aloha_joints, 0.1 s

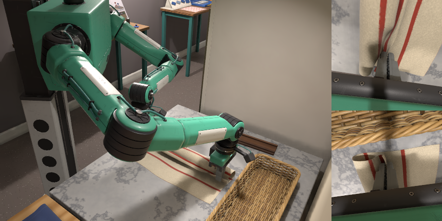R joints 75 53 -97 93 -100 72 -103, 591 -337 27, -1 1 -100, -58 -82 0, 3. L joints 58 -1 -96 109 57 -96 75, 306 -129 27, 2 1 -100, -58 -82 -2, 3. Torso joints 663. Camera 399 -1082 726, 0 86 -51, 100 2 3
[1.014, -0.016, -1.673, 1.904, 0.994, -1.684, 1.301, 0.02, 1.317, 0.929, -1.696, 1.629, -1.741, 1.253, -1.790, 0.02, 0.663]

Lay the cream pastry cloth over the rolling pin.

[1.013, -0.013, -1.674, 1.903, 0.996, -1.684, 1.299, 0.04, 1.316, 0.930, -1.695, 1.628, -1.747, 1.248, -1.791, 0.39, 0.663]
